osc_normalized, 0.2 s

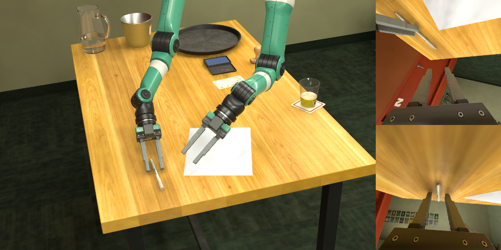R 520 13 15, 57 56 -60, -71 71 0, 34. L 518 156 108, 77 -31 -55, -1 87 -50, 34. Base. Camera 1548 880 994, -69 -49 -53, -55 84 -6

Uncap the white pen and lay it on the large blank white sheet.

[0.000, 0.000, 0.000, 0.000, 0.000, 0.000, 1.00, 0.000, 0.000, 0.000, 0.000, 0.000, 0.000, 0.16, 0.000, 0.000, 0.000]
